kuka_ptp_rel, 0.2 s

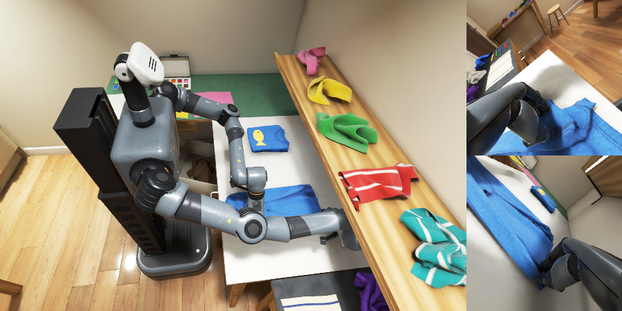R joints 62 34 -32 34 95 -79 -90, 709 -251 823, 14 8 -99, 8 99 9, 0, tips 15 41 123, 24 52 125, 6 53 125, -13 48 121. L joints 65 16 -75 101 63 -66 5, 398 -188 825, 0 20 -98, 0 98 20, 29, tips 17 -24 123, 26 -70 124, 6 -69 124, -15 -69 121. Torso joints 604. Base. Camera 230 -573 1721, 13 63 -77, 99 -14 5

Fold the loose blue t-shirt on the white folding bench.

R: PTP_REL {A1 0.03, A2 -0.02, A3 0.01, A4 -0.10, A5 0.01, A6 -0.01, A7 -0.06}
L: PTP_REL {A1 0.35, A2 -1.09, A3 -0.03, A4 -1.24, A5 0.08, A6 0.08, A7 -0.08}
L: GRIP(29.4)
